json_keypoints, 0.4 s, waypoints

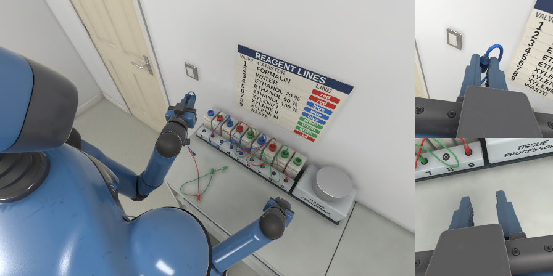R 467 -330 205, 67 0 -74, 0 -100 0, 34. L 479 123 517, 89 43 -12, 44 -90 0, 12. Base. Camera 106 -301 1065, 41 39 -82, 62 -78 -6
{"right": {"points": [386.6, -329.4, 294.4, 467.1, -302.7, 205.3, 466.9, -356.9, 205.4]}, "left": {"points": [372.3, 71.2, 531.8, 486.5, 108.8, 517.3, 472.4, 137.8, 517.3]}, "base": [0.0, 0.0, 0.000]}

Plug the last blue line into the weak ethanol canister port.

{"right": {"points": [386.7, -329.5, 294.4, 467.1, -302.7, 205.2, 467.0, -357.0, 205.3]}, "left": {"points": [364.2, 36.4, 688.3, 481.7, 58.7, 673.9, 476.3, 78.1, 673.9]}, "base": [-0.2, 0.0, 0.000]}
